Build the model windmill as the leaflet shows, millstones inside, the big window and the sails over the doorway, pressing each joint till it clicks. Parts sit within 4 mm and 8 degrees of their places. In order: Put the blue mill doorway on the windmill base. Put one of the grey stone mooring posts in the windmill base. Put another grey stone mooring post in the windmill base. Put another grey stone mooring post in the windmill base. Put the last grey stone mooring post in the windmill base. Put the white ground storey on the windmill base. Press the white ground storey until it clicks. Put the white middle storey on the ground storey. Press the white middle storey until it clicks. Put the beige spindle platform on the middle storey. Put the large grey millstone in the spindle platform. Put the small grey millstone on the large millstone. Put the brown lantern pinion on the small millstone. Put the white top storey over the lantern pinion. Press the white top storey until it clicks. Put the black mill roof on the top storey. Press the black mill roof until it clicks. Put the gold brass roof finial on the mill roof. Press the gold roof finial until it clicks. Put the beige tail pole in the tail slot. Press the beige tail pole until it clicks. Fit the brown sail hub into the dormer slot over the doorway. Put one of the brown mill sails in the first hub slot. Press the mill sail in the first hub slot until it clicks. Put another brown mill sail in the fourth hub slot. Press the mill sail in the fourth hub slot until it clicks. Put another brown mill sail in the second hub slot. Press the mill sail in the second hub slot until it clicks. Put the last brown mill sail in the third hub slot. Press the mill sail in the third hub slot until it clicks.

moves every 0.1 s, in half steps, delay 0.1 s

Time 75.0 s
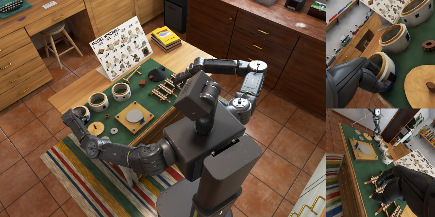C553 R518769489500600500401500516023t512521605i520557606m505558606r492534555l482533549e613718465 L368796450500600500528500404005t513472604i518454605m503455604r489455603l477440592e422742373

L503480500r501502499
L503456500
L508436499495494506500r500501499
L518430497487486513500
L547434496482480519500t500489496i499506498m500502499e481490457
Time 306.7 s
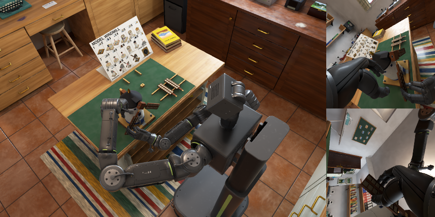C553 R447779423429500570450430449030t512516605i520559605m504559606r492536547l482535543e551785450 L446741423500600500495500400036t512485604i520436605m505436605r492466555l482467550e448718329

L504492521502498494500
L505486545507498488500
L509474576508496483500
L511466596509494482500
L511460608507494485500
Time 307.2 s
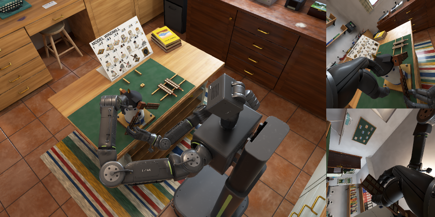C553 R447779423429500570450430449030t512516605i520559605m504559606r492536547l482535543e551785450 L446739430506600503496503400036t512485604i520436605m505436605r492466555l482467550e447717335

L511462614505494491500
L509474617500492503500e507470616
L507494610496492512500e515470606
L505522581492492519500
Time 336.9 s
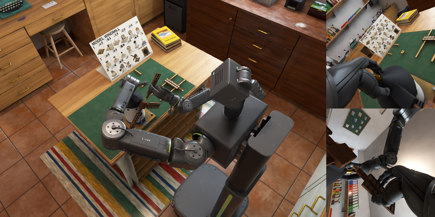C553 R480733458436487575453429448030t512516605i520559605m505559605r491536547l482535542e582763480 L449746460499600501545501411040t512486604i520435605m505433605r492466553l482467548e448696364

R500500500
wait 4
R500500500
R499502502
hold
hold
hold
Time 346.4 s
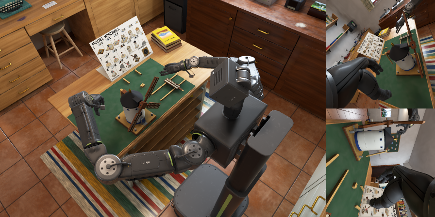C553 R496771522438567541426467441050t512508605i520571605m505571606r491534555l482533550e610736496 L419725417500600501494501400050t512492604i520429605m505430605r492466555l482467550e448699330

R514560534488484457500
R515556530488486457500
R516554525488486457500
R517550524488486457500 L502498497
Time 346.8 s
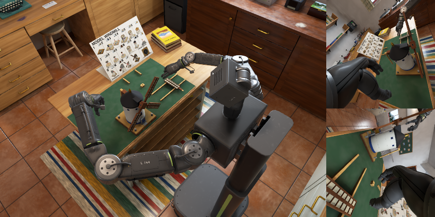C553 R499782527454584529426481436050t512508605i520571605m505571606r491534555l482533550e601735497 L419725417500600500494500400050t512492604i520429605m505430605r492466555l482467550e448699330

R517546521487486459500
R516540518487486459500
R514534514489488463500
R513526510491490467500
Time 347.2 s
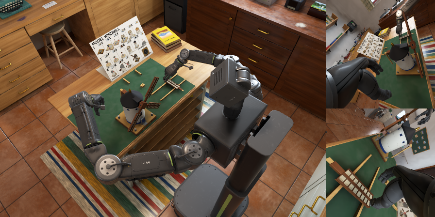C553 R502791531473595519429494430050t512508605i520571605m505571606r491534555l482533550e588735497 L419725417500600500494500400050t512492604i520429605m505430605r492466555l482467550e448699330

R511520506493492474500
R508510503495494483500
hold
R503500500 L503498500
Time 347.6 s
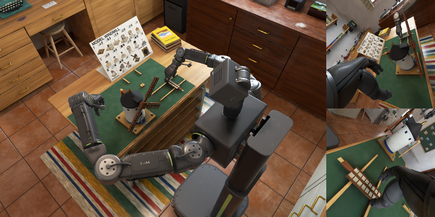C553 R504794532486598513432500427050t512508605i520571605m505571606r491534555l482533550e577734496 L419725417500600500494500400050t512492604i520429605m505430605r492466555l482467550e448699330

hold
hold
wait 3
R504498498
R505498497
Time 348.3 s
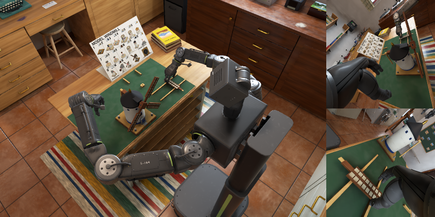C553 R504795532487598513432501427050t512508605i520571605m505571606r491534555l482533550e575733496 L419725417500600500494500400050t512492604i520429605m505430605r492466555l482467550e448699330

hold
hold
R502498497
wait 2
R501512496
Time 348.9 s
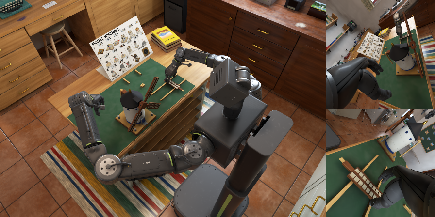C553 R504795532487598513432501427050t512508605i520571605m505571606r491534555l482533550e576734496 L419725417500600500494500400050t512492604i520429605m505430605r492466555l482467550e448699330

R499528494500500503500t500503500i500497500m500497500
R499538494t500505500i500495500m500495500
R502536497i500495500m500495500
R502524497t500504500i500495500m500494500
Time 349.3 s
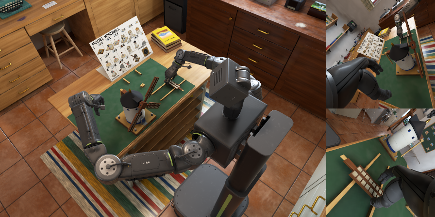C553 R504799531486598513432500427044t513511605i520567605m505567606r491534555l482533550e575736495 L419725417500600500494500400050t512492604i520429605m505430605r492466555l482467550e448699330

Rt500504500i500495500m500494500
Rt500504500i500495500m500494500
Rt500504500i500495500m500494500
Rt500499500i500495500m500499500
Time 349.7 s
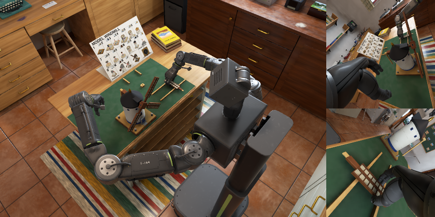C553 R504802531485598513432500427034t513515605i520561605m505561606r491534555l482533550e573737494 L419725417500600500494500400050t512492604i520429605m505430605r492466555l482467550e448699330

Rt500505499i500499500m500497499
Rt501515497i500495499m500493497r500500498l501501499
Rt502524494i499492498m499490496l501500498
Rt502525493i499489497m499489496r500500497l501500498
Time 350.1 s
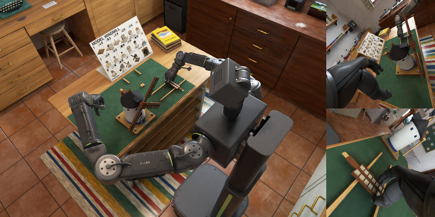C553 R504802531486598513432500427032t513516604i520560605m506560605r491534555l482533549e573737494 L419725417500600500494500400050t512492604i520429605m505430605r492466555l482467550e448699330

Rt502525493i499488497m499487496l501500498
Rr500500498l501500498
Rr500500498l500500498
R504484498r500500498l500500498
R504460498e514476514
R504434498498508499500r500500498l500501498
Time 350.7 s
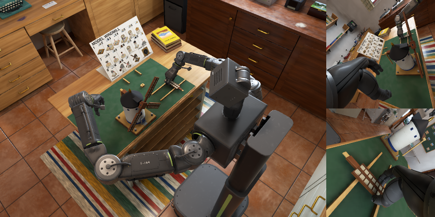C553 R504801531486598513432500427031t513516604i520560605m505559606r492534551l482533546e574737494 L419725417500600500494500400050t512492604i520429605m505430605r492466555l482467550e448699330

R507414495495520496500
R512404492491532495500
R520398488488538496500i498488497r500501498l500501499
R527394486488542496500
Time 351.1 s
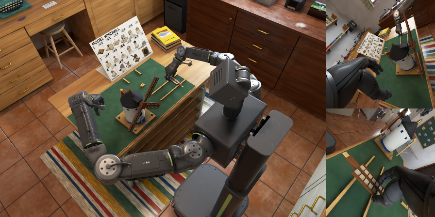C553 R505788531489599513425500434031t513516604i520560605m505559606r492533549l482534544e582730498 L419725417500600500494500400050t512492604i520429605m505430605r492466555l482467550e448699330

R533394481488544496500
R537392479488544496500e577444510
R539392477488544496500
R539392477487544494500r500501499
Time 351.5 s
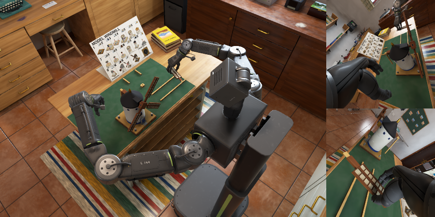C553 R510770528494599509411499455030t513516604i519560605m505559606r492534548l482535543e597722501 L419725417500600500494500400050t512492604i520429605m505430605r492466555l482467550e448699330

R537396479487542494500
R532408482488538496500
R527426486491530495500
R517450491494520498500
